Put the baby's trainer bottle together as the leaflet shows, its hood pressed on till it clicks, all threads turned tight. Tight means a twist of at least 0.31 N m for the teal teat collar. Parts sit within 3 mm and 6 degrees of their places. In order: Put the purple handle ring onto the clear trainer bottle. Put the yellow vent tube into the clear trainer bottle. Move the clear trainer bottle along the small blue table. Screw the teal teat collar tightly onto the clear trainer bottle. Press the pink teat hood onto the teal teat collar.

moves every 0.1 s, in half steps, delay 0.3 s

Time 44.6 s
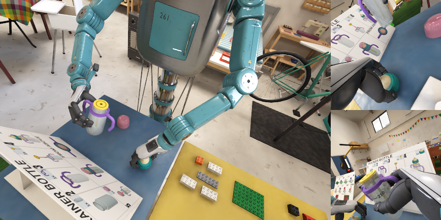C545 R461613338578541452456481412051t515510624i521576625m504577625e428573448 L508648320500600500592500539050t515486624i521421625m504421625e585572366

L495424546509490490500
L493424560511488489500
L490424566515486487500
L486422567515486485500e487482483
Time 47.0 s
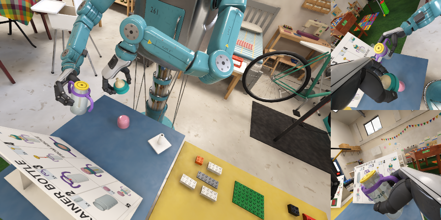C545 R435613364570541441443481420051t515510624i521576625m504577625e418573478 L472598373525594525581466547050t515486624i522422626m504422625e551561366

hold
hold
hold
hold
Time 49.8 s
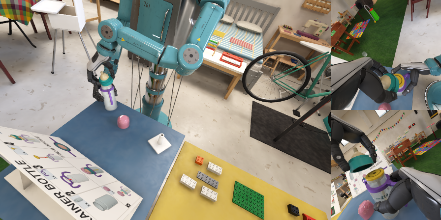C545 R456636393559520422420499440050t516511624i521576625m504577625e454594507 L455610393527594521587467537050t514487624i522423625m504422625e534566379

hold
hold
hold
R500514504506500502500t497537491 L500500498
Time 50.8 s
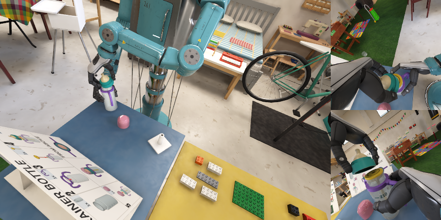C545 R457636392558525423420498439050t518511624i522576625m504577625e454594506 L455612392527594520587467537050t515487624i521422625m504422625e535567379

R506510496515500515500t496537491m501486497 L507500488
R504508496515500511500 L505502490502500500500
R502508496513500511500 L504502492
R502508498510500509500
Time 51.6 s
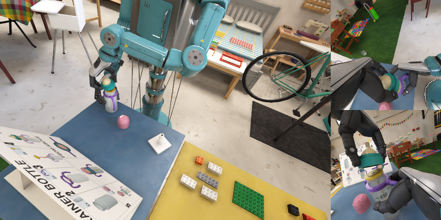C545 R460637389553547429421496439050t517511624i521576625m505577625e456594506 L458612388528593523587465536050t516487625i521422625m504422625e538566377

hold
L500502498
L500506496t502462490
L500510496
Rt496537491 L500510498
L500512500
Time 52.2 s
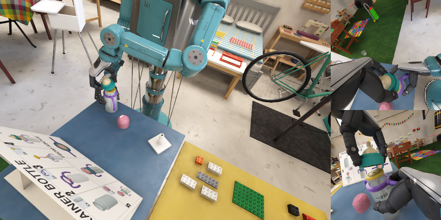C545 R460637388552548429421495439050t517511624i521576625m505577625e456594506 L458612388528593522587466536050t516487625i521422625m504422625e538566377

L500512500
L502512500
L504508502
L508504504
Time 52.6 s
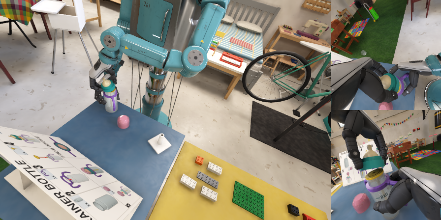C545 R460637388552548429421495439050t516511624i521576625m505577625e456594506 L458615388528593522587466536050t516487625i521422625m504422625e538567378

L508504504498498504500
L506506504496500508500
L506508504489500515500
L508508504483500521500
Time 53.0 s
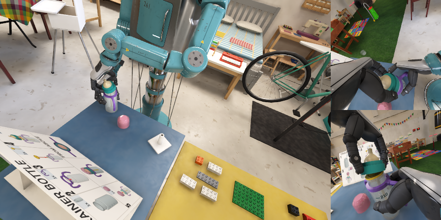C545 R460637388552548429421495439050t516511624i521576625m505577625e456594506 L459616388528593522587466536050t516487625i521422625m504422625e539568378

L510506505481500525500
L508506506483500525500
Rt495537491i499477494 L506506504485500521500
L502508502489500515500
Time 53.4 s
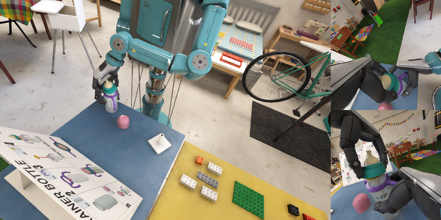C545 R460637388552548429421495439050t516511624i521576625m505577625e457594506 L459617389517597515589478539050t516487625i521422625m504422625e545570379

L500506500494500508500
hold
hold
hold
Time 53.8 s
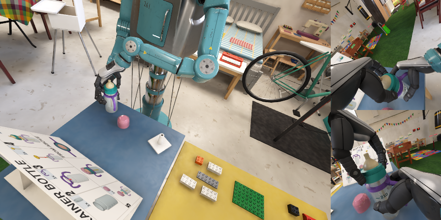C545 R460637388552548429421495439050t516511624i522576625m505577625e457594506 L460618389503600504591496540050t516487625i521422625m504422625e553573381

hold
L500502500498500500500
L500504500496506500500
L500504500498530500500e507480480
L500504500500556500500
L502506502500578500500
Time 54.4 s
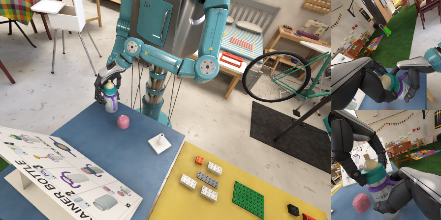C545 R460637388552548429421496439050t516511624i522576625m505577625e456594506 L460619389500600502591499540050t516487625i521422625m504422625e554574381

L502506502500592500500
L502506500502596500500
L502506498502594500500e462452472
L502506498502594500500t502463490i500523495
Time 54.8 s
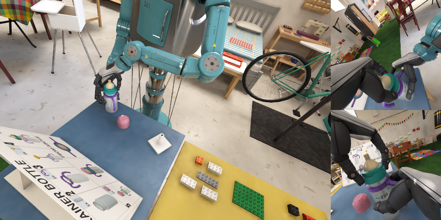C545 R460637388552548429421496439050t516511624i522576625m505577625e457594506 L460619389500600500599500513050t516487625i520422625m504422625e555567375

L502504498502598500500
L502504500502602500500
L502504500502606500500
L502504500502610500500
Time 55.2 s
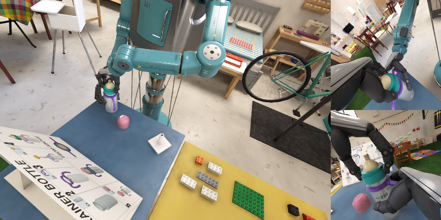C545 R460637388552548429421496439050t516511624i522576625m505577625e457594506 L460619389500600500580500440050t516487625i521422625m504422625e548557369

L500504500500610500500
L500504500500610500500e387468548
L500504500500610500500
L500504498500610500500
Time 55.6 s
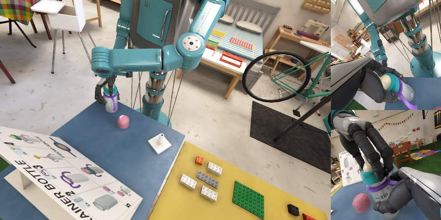C545 R460637388552548429421496439050t516511624i522576625m505577625e457594506 L461619389500600500516500401050t515487624i521422625m504422625e529555373

L500504498500610498500
L500504498500604498500
L500504500500590498500
L500504500500566500500
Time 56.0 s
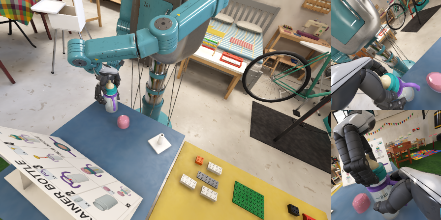C545 R460637388552548429421496439050t516511624i522576625m505577625e457594506 L461619389499600500449500414050t515487624i521422625m504422625e508549385

L500502500500534500500
L502502500500512498500
hold
hold
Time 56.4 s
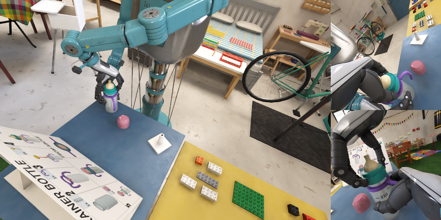C545 R460637388552548429421496439050t516511624i522576625m505577625e457594506 L461619389500600500404500471050t515487624i521422625m504422625e500548392

Lt501477496i499514498m500507499
L500502500500500500500t500496500i500502500m500501500
Lt500501500i500499500m500499500
L500500502500496500500t500501500i500499500m500499500
L500500502500474500500t500501500i500498500m500498500
L500500500500446500500t500502500i500498500m500497500
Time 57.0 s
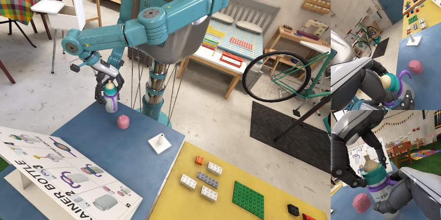C545 R460637388552548429421496439050t516511624i522576625m505577625e457594506 L461619389500600500403500476052t515488625i522421626m504421625e500548392

L502502498500422500500t500506500i500493500m500493500
L502502498500408500500i500494500m500495500e538508462
L500500500502400500500t500502500i500497500
L500500502502398500500t500499500
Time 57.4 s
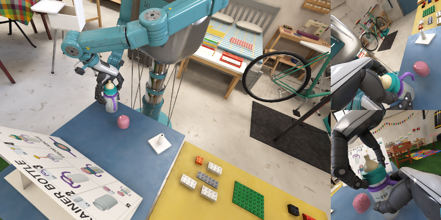C545 R460637388552548429421496439050t516511624i522576625m505577625e457594506 L461619389500600500410500457057t515491625i522419626m504419625e501548391

L500500500500400500500t500498500
L500500500500400500500t500498500e597522445
L500500500502400500500
Rt494537491 L500500500502400502500
